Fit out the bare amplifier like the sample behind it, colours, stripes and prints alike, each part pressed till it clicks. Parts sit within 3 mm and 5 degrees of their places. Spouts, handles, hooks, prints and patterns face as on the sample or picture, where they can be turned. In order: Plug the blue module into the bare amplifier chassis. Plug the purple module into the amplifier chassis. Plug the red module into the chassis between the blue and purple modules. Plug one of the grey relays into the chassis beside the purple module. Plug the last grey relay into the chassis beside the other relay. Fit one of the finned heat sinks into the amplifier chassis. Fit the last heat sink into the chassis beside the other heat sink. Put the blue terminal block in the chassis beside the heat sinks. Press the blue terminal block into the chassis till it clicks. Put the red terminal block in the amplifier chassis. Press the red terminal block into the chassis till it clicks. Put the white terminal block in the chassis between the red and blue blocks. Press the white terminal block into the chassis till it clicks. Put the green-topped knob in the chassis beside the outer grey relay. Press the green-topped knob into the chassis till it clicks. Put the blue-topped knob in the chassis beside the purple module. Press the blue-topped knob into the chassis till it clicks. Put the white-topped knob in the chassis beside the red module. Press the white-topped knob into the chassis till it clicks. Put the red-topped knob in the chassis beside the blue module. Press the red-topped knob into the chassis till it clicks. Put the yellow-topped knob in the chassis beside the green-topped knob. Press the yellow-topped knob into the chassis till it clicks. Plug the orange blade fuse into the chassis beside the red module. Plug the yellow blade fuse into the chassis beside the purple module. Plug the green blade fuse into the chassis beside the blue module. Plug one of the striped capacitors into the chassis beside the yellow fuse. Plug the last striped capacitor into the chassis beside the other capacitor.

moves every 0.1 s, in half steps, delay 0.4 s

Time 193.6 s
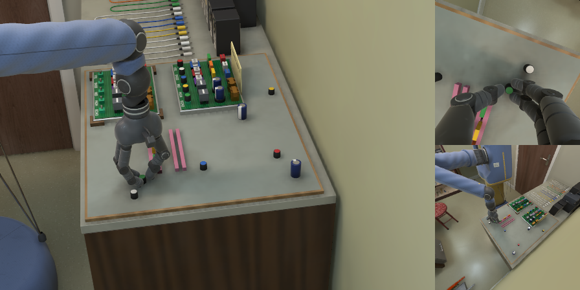C535 R454762599500600500409500459009t500484676i515516678m485514678e390634522

R498496502t500508497i500495498m500494497
R498488502t500507497i500495498
R496474506t500507497i500494498
R487452523500496500500e498474508
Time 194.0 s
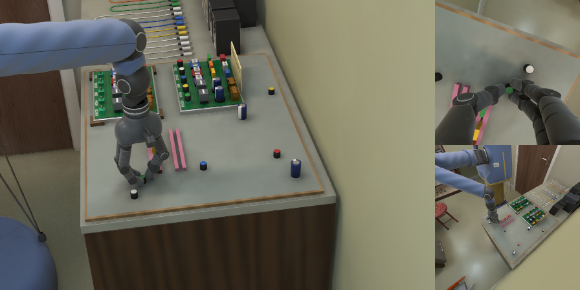C535 R454762599500600500409500459006t500485677i515514678m485512679e390634522

R478438547500490500500
R466444576498484502500
R453462600498480504500
R448480611498478504500e551474559
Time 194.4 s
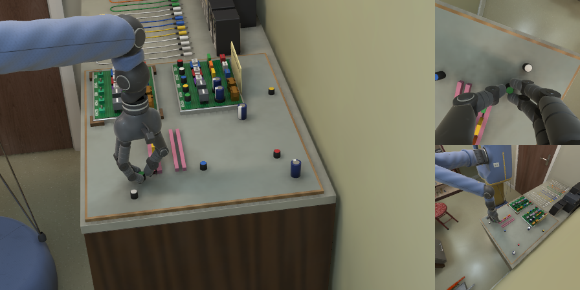C535 R453758600500600500409500459003t500487676i515514678m485511677e390633522

R448492613500478502500e555478567
R446498613500478504500e558484573
R444500613500476504500e560488579
R446498615500476502500e560490587
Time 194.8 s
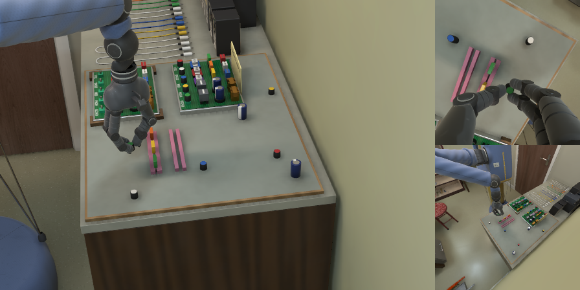C535 R445748618499600499415499447003t500487676i515514678m485511677e394626530

R446498613500478502500e557490593
R446498611500478504500e555494599
R450500606500478504500e549496595
R460506582500482502500
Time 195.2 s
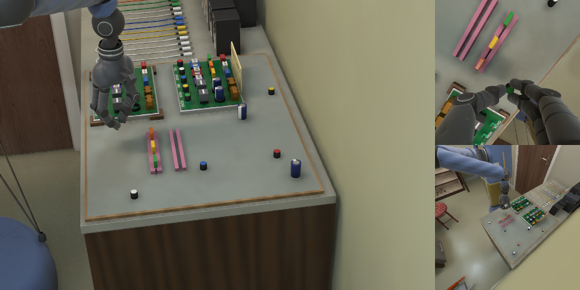C535 R433748643498600497426496433003t500487676i515514678m485511677e408620547

R471512557500488500500
R484512529
R493508512
R498504504
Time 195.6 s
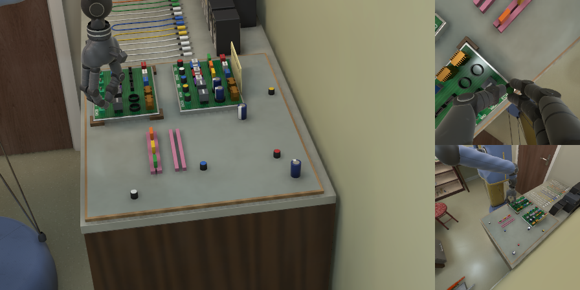C535 R422748666497600495438494422003t500487676i515514678m485511677e420617571

hold
hold
hold
R498500502498500506500
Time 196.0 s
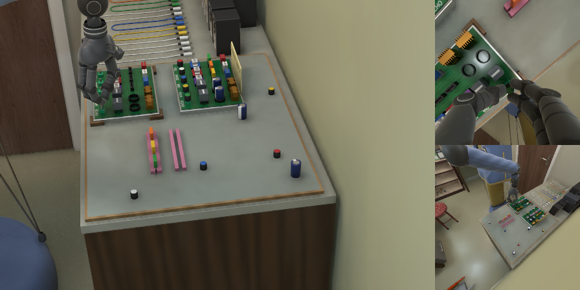C535 R419751672497600495441494420003t500487676i515514678m485511677e425618579

R498502502497500512500
R500504504498500508500
R500506502
R498508502
R496508502t500506498i500493497m500496499
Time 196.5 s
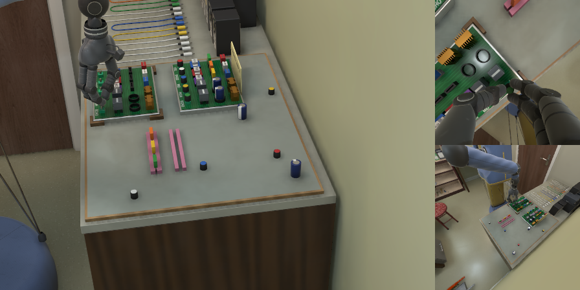C535 R419751672495600495441493420003t500487676i515514678m485511677e425619580

hold
hold
hold
R498502502t500503499i500497499m500498499
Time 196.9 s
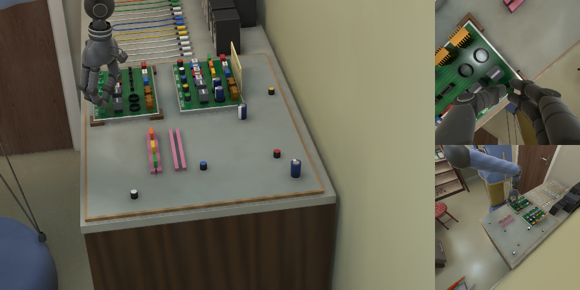C535 R420753672492599494441490420003t500487676i515514678m485511677e426621580

R498504502t500500499i500500501m500501500
R500504502t500499500i500502500m500502500
R500502502t500497500i500503500m500503500
R498500502t500496500i500504499m500504500
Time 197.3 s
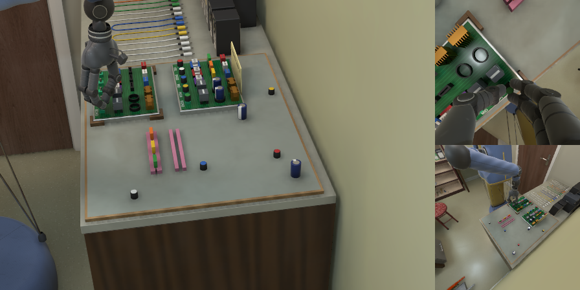C535 R419754672492599494441490420003t500486676i515513677m485511678e426621581

Rt500493500i500507500m500509500
Ri500507500m500510500
Ri500503500m500506500
Rt500497501
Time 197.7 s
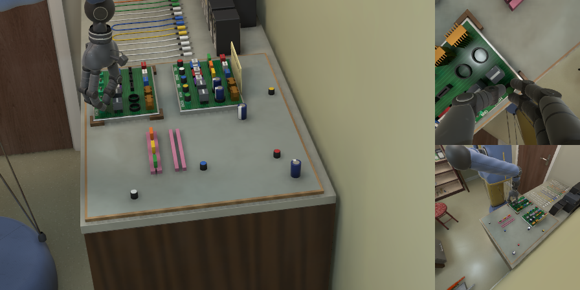C535 R419755672492599494441490420007t500485676i515515678m485512678e427622581

Rt500497501i500499500
R498488502t500497501
R498478502t500496501
R492472494502500498500t500499500
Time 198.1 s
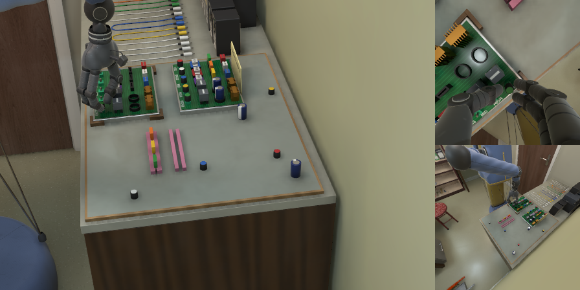C535 R419755672492599494441490420020t500480676i515522678m485521678e427622581

R487474485504500494500e478480463
R479484477509500488500t500501500
R475496473509500488500
R485506481506500492500t500501500
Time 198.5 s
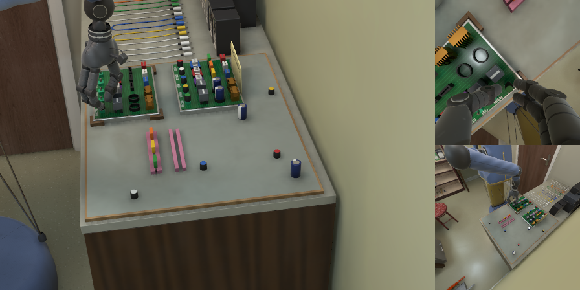C535 R419753672492599494441490420022t500477677i515521678m485522678e426621580

R496514496
R500518504
R498518504
R496524500
